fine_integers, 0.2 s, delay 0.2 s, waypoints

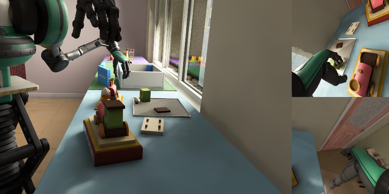R 483 52 1194, 0 0 -100, 100 0 0, 96, tips 15 -12 123, 21 106 124, 4 106 125, -13 107 122, -28 104 102. L -28 647 968, 2 -1 -100, -100 -3 -2, 45, tips 15 -17 124, 24 -77 126, 6 -77 126, -10 -41 64, -21 -39 58. Base. Camera 849 -244 1198, -59 76 -27, 78 62 5
48347,5213,119400,-22225,-22197,11,9600,1494,-1203,12307,2111,10564,12424,395,10632,12533,-1255,10667,12163,-2815,10435,10223,-2810,64687,96841,-22524,21794,-249,4531,1544,-1669,12439,2395,-7698,12568,605,-7701,12560,-981,-4087,6404,-2143,-3943,5805,0,0,0

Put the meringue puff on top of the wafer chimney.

48395,5240,119401,-22213,-22207,3,9600,1492,-1200,12307,2113,10562,12425,393,10631,12533,-1256,10666,12164,-2815,10434,10224,1429,65716,96673,-20859,23393,-280,4538,1554,-1625,12438,2392,-7706,12566,601,-7709,12557,-982,-4090,6541,-2141,-3945,5885,-24,-1,0
